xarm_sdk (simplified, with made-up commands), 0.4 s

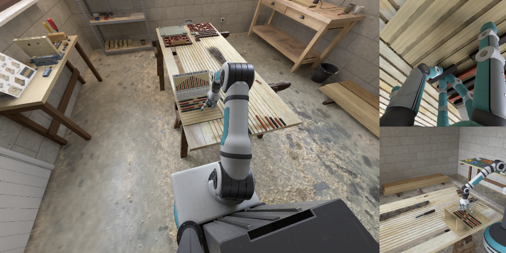R 663 -196 776, 0 1 -100, 100 0 0, 11, tips 0 -13 146, 103 -33 138, 7 11 145, -8 11 145, -104 -34 137. Base. Head -15 56. Camera 12 167 1538, 54 -14 -83, -26 -97 0
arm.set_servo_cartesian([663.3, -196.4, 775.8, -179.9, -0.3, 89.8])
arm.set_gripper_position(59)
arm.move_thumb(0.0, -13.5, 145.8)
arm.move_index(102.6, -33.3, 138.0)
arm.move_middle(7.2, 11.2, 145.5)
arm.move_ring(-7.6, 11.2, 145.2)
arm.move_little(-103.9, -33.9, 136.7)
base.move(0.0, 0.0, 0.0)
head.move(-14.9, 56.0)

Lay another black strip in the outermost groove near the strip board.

arm.set_servo_cartesian([663.4, -196.2, 778.7, -179.9, -0.3, 89.8])
arm.set_gripper_position(0)
arm.move_thumb(0.0, -5.3, 141.3)
arm.move_index(97.2, -31.8, 141.9)
arm.move_middle(5.2, 4.2, 142.2)
arm.move_ring(-5.6, 4.2, 142.3)
arm.move_little(-93.0, -30.6, 143.3)
base.move(0.2, 0.1, 0.0)
head.move(-14.7, 56.0)
